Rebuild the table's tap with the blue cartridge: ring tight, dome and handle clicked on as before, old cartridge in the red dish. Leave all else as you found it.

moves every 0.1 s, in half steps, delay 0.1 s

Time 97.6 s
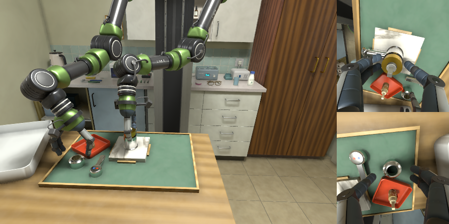C525 R419602380494600500400494504074t500454645i512545647m488545647e432528462 L462595401498599511517512402049t500534645i512468646m488467647e523530473

L504496501498360500500
L503496504498362500500t500500501
L505496503500362500500
L503496506500362498500
L503496506502360498500
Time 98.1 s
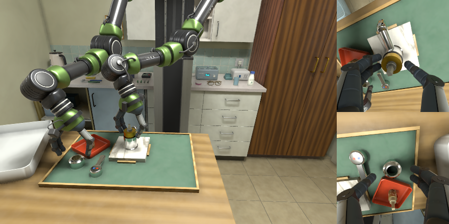C525 R418602380494600500400494504074t500454645i512545647m488545647e432528462 L462595402489599504593511465049t500534646i512468646m488467647e514521466

L503496506500360498500
L503496504500364500500
L505496503500380500500
L503496504502400500500
L505496503502436500500
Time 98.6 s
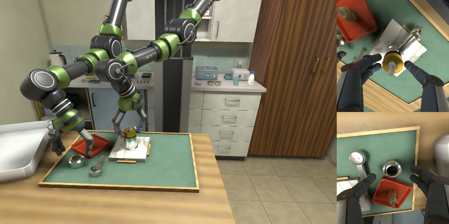C525 R418602380494600500400494504074t500454645i512545647m488545647e432528462 L462595402491599494581511557049t500534646i512468646m488467647e510511456

hold
hold
hold
hold
Lt500495500i500505500m500505500
hold
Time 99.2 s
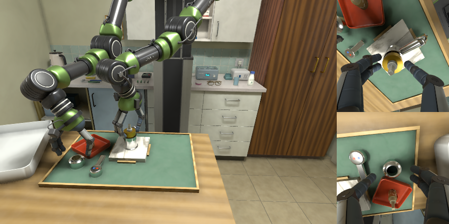C525 R418602380494600500400494504074t500454645i512545647m488545647e432528462 L462594402493599493568510573049t500534646i512468646m488467647e510509454

Lt500494500m500505500
Lt500494500i500505500m500505500
Lt500499499i500505500m500505500
L503498504498504500500i500501500m500505500
L502498502498528500500t500498499m500501500
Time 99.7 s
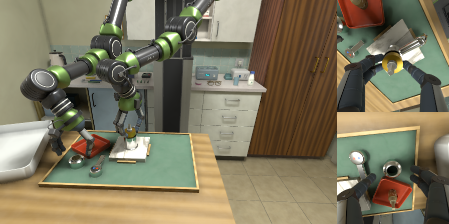C525 R419602380494600500400494504074t500454645i512545647m488545647e432528462 L462594402493599493568510573038t500529646i512473647m488474647e510509454

L505498503500556500500t500484496i500509498m500508498
L504498501500590500500t500472490i500519494m500517494
L502500502500614500500t500471489i500521493m500519493
L502500500500630500500i500522493m500520493
L500500500500636500500t500471487i500525491m500522492
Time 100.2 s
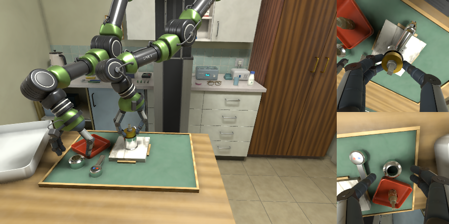C525 R419602380494600500400494504074t500454645i512545647m488545647e432528462 L462595401490599497596511527034t500526645i512473646m488476646e509511457

L500500502498636500500t500468486i500527490m500524491
L500500502498634500500
L502500502498628500500
L503500504498618498500
L503500504498602498500
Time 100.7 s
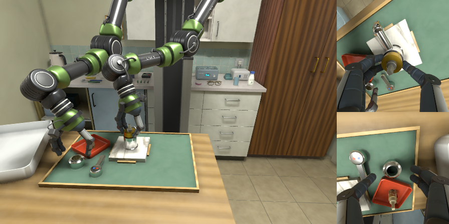C525 R418602380494600500400494504074t500454645i512545647m488545647e432528462 L462595401492599507576511436033t500525644i512473646m488476646e515522466

L503502504498586500500
L505502503500568500500
L505502503500552500500
L505502503498532500500
hold
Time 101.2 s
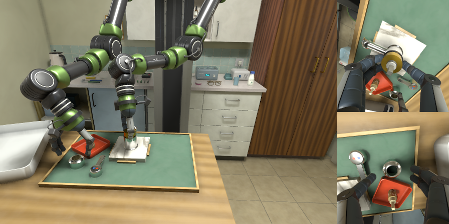C525 R418602381494600500400494504074t500454645i512545647m488545647e432528462 L461595401497599510531510406033t500525644i512473646m488476646e520527471

hold
hold
L507502503500518500500
L507502503502536500500
L507502503502550500500
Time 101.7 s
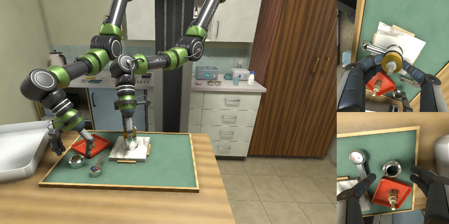C525 R418602380494600500400494504074t500454645i512545647m488545647e432528462 L461595401498600509523510403033t500525644i512473646m488476646e521528472

L507502503500550500500
L507502503500536500500
hold
L506502501500508500500
hold
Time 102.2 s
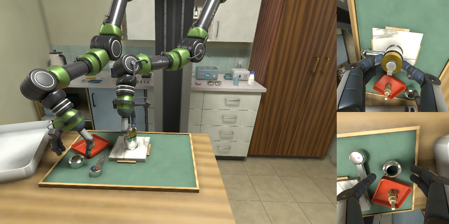C525 R418602380494600500400494504074t500454645i512545647m488545647e432528462 L461595401501599510498510401033t500525644i512473646m488476646e524530473

Li500528489m500525490
R502500502t500505500i500496500m500496500 Lt500477491i500522493m500519494
R504514501i500495500m500495500 L508500503t500492498i500508499m500507499
R504528501t500505500i500495500 Lt500501500i500499500m500499500
R506536501t500505500i500495500m500495500 Lt500502500i500498500m500498500
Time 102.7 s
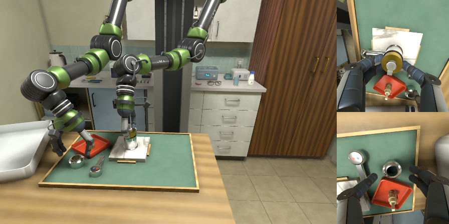C525 R418603380494600500400494504067t500458645i512542647m488542647e432527461 L461595401500600510498510401035t500526645i512473647m488475646e524530473

R504536501t500505500i500495500m500495500 L506496501t500503500i500497500m500497500
R504532501t500505500i500495500m500495500 L506482501t500503500i500496500m500497500
R503528504t500505500i500495500m500495500 L505464503t500513501i500489500m500487500
R503518504t500505500i500495500m500495500 L503442504t500517501i500485500m500479499
Rt500505500i500495500m500495500 L505428503m500483500
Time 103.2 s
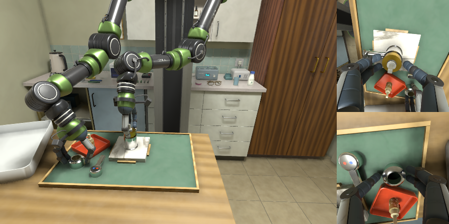C525 R419611380494600500400494504054t500465645i512535647m488536647e431525459 L462592401501599510497510401052t500535645i512465647m488466647e524530474

Rt500505500i500495500m500495500 L516424502500496502500m500491500
Rt500505500i500495500m500495500 L538430500500488502500m500499500
R502498502t500505500i500495500m500494500 L575452501500478500500t500502500
Rt500501500i500499500m500499500 L605472501500468500500t500501500
Rt500513496i500490497m500490497 L623486500502462500500
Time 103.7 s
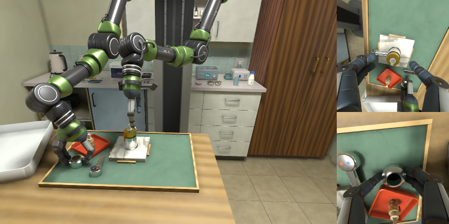C525 R419612380494600500400494504044t500469646i512530647m488531647e431525458 L469578401499600510505510401074t500546646i512455647m488454647e527532475

R503496504t500526490i500481494m500480494 L627490499502460500500
R502482502t500534485i500473491m500473491 L623492500502462500500
R500462502t500532486 L615492501500464498500
R503432504i500473491m500472490 L595494500500472498500
R509408507m500472491 L571494502500478498500
